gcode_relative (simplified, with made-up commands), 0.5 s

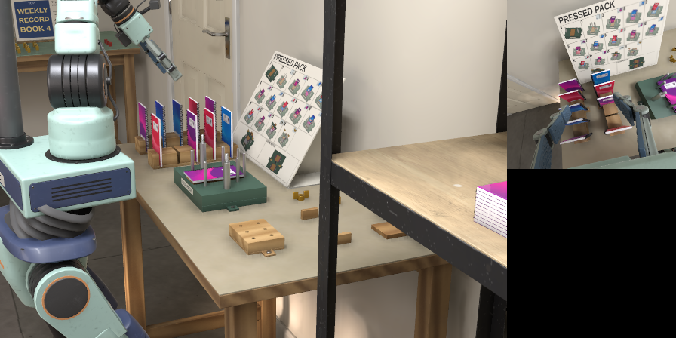R 410 427 246, 60 -7 -80, -12 -99 -1, 95. Camera -421 -1491 662, 47 82 -32, 87 -49 0

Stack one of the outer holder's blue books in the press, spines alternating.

G91 G1 X-13.4 Y79.3 Z-58.6 A-2.5 B-17.3 C0.1 S95.1
